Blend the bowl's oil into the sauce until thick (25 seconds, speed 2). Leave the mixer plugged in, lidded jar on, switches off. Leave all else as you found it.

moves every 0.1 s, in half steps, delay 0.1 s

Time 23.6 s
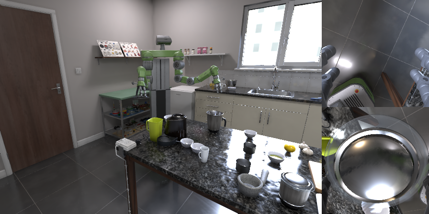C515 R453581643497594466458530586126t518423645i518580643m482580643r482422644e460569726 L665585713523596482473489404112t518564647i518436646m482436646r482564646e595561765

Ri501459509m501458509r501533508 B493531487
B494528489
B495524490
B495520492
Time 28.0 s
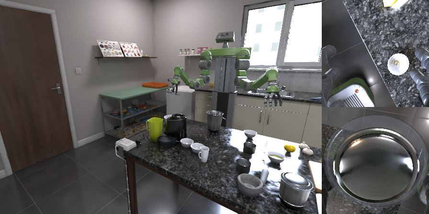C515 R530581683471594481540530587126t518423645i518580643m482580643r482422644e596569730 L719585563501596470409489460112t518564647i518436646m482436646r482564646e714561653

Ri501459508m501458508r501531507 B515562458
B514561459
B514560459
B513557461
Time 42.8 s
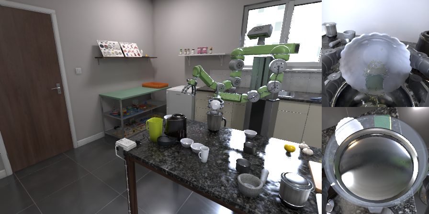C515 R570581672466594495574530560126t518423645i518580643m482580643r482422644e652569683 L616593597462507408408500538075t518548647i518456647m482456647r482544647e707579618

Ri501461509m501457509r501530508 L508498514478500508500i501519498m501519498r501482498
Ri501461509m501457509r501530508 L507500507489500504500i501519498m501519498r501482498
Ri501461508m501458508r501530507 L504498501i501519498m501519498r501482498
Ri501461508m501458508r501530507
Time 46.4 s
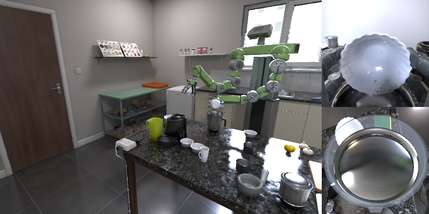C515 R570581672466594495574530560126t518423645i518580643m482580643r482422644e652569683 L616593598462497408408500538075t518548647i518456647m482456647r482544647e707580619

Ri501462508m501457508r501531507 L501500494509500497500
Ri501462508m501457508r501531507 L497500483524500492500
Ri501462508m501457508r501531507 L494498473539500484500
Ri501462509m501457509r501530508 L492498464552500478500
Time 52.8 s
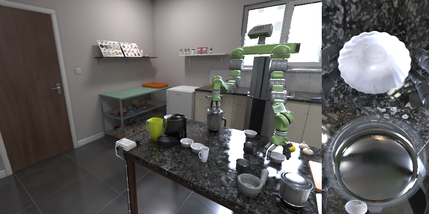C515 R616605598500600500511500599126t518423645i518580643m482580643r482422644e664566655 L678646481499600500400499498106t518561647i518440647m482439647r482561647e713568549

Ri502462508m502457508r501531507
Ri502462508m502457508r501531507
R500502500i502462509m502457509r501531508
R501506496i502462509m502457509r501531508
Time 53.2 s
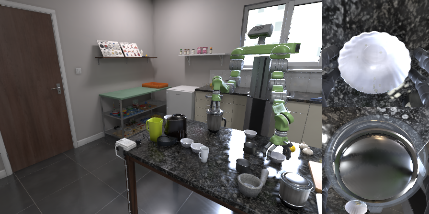C515 R616605598500600500511500599126t518423645i518580643m482580643r482422644e664566654 L678646481499600500400499498106t518561647i518440647m482439647r482561647e713568549

R500510498i502462509m502457509r501531508
R500510502i502463508m502457508r501531507
R501510504i502463508m502457508r501531507
R501512504i502463508m502457508r501531507
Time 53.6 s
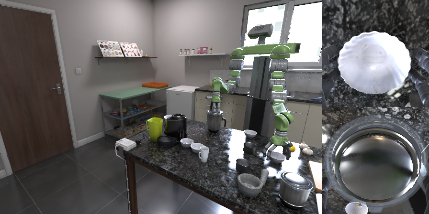C515 R616608597500600500511500599126t518423645i518580643m482580643r482422644e664567654 L678646481499600500400499498106t518561647i518440647m482439647r482561647e713568549

R502516502i502462509m502457509r501531508
R502518502i502462509m502457509r501531508
R501526504500500498500i502462509m502457509r501531508
R502532502i502462509m502457509r501531508
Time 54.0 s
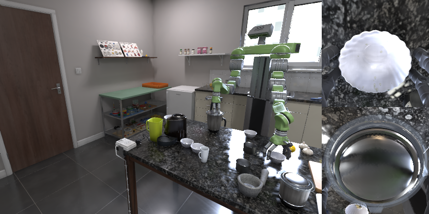C515 R616609597499600499511501599126t518423645i518580643m482580643r482422644e664568654 L679646481499600500400499498106t518561647i518440647m482439647r482561647e713568549

R502538502t500526506i500455509m500455509r500543508
R501540504
R503540505
R501538504
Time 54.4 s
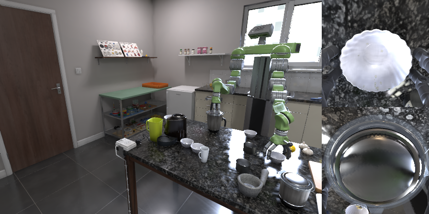C515 R616610597499600499511501599126t519424645i518581642m482582642r482423644e664569654 L679645482499600500400499498106t518561647i518440647m482439647r482561647e713567549

R501524504
R501512504
R501502504
R501492504
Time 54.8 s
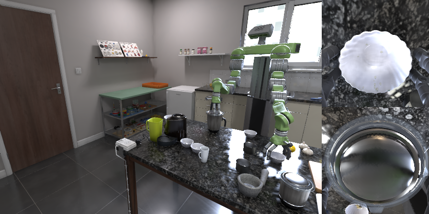C515 R616609597500600500511501599126t519424645i518581643m482581642r482423644e664568654 L678646481499600500400499498106t518561647i518440647m482439647r482561647e713568549

R503488505
R503486505
hold
hold
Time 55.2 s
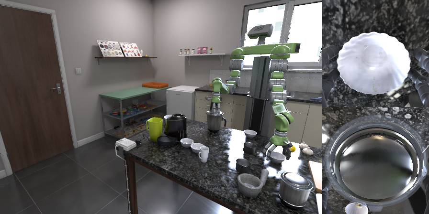C515 R616608597500600500511500599126t519423645i518580643m482580643r482422644e664567654 L678646481499600500400499498106t518561647i518440647m482439647r482561647e713568549

Rt499527506i500457508m500457508r500544507
hold
hold
hold
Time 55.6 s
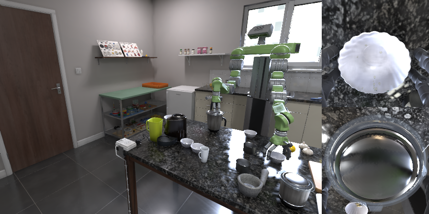C515 R616608597500600500511500599126t519423645i518580643m482580643r482422644e664567654 L678646481499600500400499498106t518561647i518440647m482439647r482561647e713568549

hold
hold
hold
R502498502
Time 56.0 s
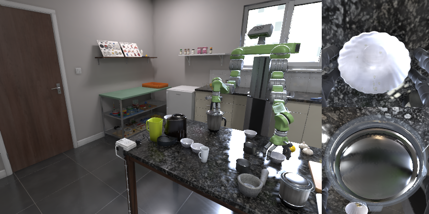C515 R616608597500600500511500599126t519423645i518580643m482580643r482422644e664567654 L678646481499600500400499498106t518561647i518440647m482439647r482561647e713568549

R502504502t500520505i500468508m500468508r500533507
Rt500507502i500490504m500490504r500511504
Rt500499500i500501500m500501500r500499500
Rt500499499i500501499m500501499r500499499
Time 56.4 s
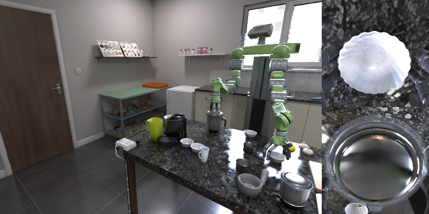C515 R616609597500600500511500599126t519422644i518581643m482581643r482422644e664568654 L678646481499600500400499498106t518561647i518440647m482439647r482561647e713568549

Rt500498499i500501499m500501499r500499499
Ri500501498m500502498r500498498
Rt500493496i500505496m500505496r500494496
Rt500488492i500511492m500511492r500488492
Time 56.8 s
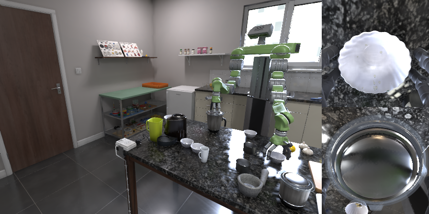C515 R616608597500600500511500599126t519420643i518583641m482583641r482420642e664568654 L678646481499600500400499498106t518561647i518440647m482439647r482561647e713568549

Rt500488491i500512493m500511493r500488492
Ri500507496m500506496r500492495
hold
hold
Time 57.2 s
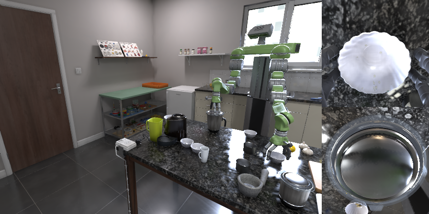C515 R616609597500600500511500599126t519407634i518594634m482593634r482408635e664568654 L678646481499600500400499498106t518561647i518440647m482439647r482561647e713568549

Rt499500500
hold
hold
R501464504493500505500 L501462504
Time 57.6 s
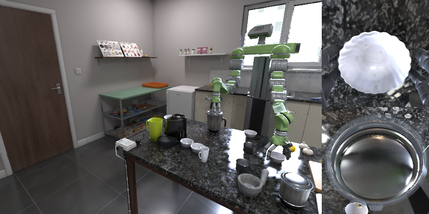C515 R616609597500600500511500599126t518407634i518594634m482593635r482407634e664568654 L678646481499600500400499498106t518561647i518440647m482439647r482561647e713568549

R498432510488502512500t500502502i500499500m500498501r500502501 L499426504500500498500
R487434538492516521500t500504504i500497502m500495503r500504503 L499414506
R474456567504534527500i500496502r500504503 L501422506
R461474585513546529500t500503503i500496503r500504503e521488530 L501452504e497488495
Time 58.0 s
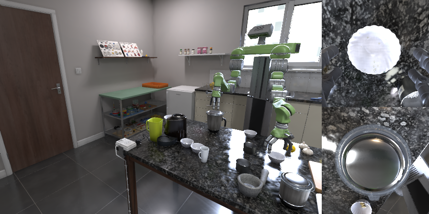C515 R614597602488599495519507598126t518410636i518592635m482590636r482409636e667566658 L678632481500600500400500498106t518561647i518440647m482439647r482561647e713566551

R456486594522550526500t500502501i500496502 L500484502
R453492596526552525500
R455494596526552525500i500499501
R461488597526552529500
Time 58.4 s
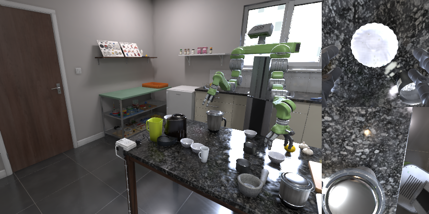C515 R603594625470593521557499582126t518412638i518588638m482588637r482412638e670564664 L678628481500600500400500498106t518561647i518440647m482439647r482561647e713564550

R469482596525550531500
R478480596525548533500
R482476594527546535500
R485474591529546535500
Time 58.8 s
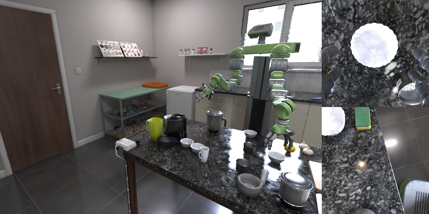C515 R597589646462579549582504557126t518413638i518588638m482588637r482412638e672564668 L678628482500600500400500498106t518561647i518440647m482439647r482561647e713564550

R487470589528546537500
R492464584528542539500
R496456581529540542500
R503448576531538542500
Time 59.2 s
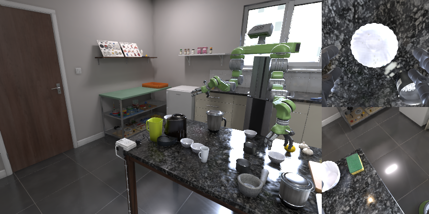C515 R595582662463559572592518533126t518413638i518588638m482588637r482412638e673564669 L678628482500600500400500498106t518561647i518440647m482439647r482561647e713564550

R509444568531534544500
R510440562533532546500
R512438559533530544500
R514436551535526544500
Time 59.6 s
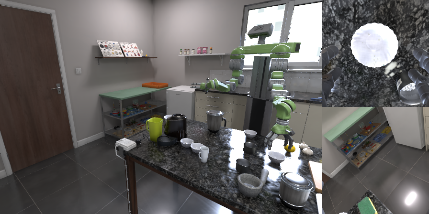C515 R597568677469528591589543517126t518413638i518588638m482588637r482412638e673564671 L678628482500600500400500498106t518561647i518440647m482439647r482561647e713564550

R517434543537522547500e495516503
R518432536539520547500 Le500496502
R521430530541516547500
R523430522543512546500
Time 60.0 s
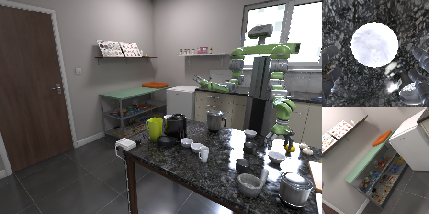C515 R601552686481493598572567519126t518413638i518588638m482588637r482412638e673566672 L678628482500600500400500498106t518561647i518440647m482439647r482561647e713565550

R522434516543510546500
R521436508545506544500
R520440499546500542500
R519444493548496541500
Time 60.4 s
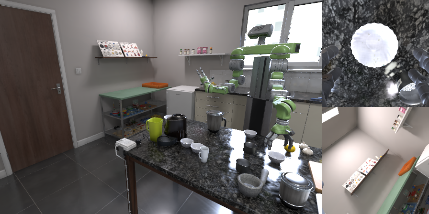C515 R606537687494458590548578540126t518412638i518588638m482588637r482412638e673569675 L678628482500600500400500498106t518561647i518440647m482439647r482561647e713565550

R518448487551496537500
R516454480551492535500
R514462476551488533500e498500512
R511470469552484529500e498496512 Le498496498
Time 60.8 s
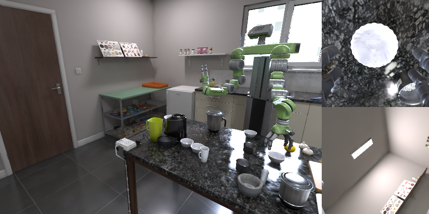C515 R611524682507424565521565573126t518412638i518588638m482588637r482412638e674570678 L678628482500600500400500498106t518561647i518440647m482439647r482561647e713564550

R508478465555482525500
R504486462555480524500
R501492458553478521500
R497502455554476515500
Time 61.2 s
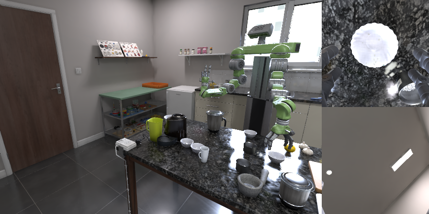C515 R612520673514408536501536593126t518412638i518588638m482588637r482412638e674570680 L678628482500600500400500498106t518561647i518440647m482439647r482561647e713564550

R496510453555476511500
R494522452556474507500
R492530450554472503500
R488538449555472499500
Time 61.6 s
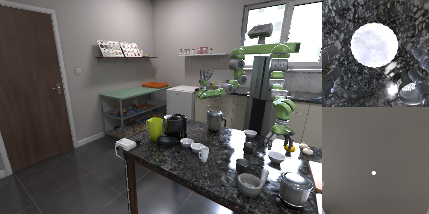C515 R610523660518402499481495598126t518412638i518588638m482588637r482412638e673572682 L678628482500600500400500498106t518561647i518440647m482439647r482561647e713564550

R488546451555472497500
R488554453554472495500
R486562453554472491500
R485570455553472487500e481500507 Le498500498
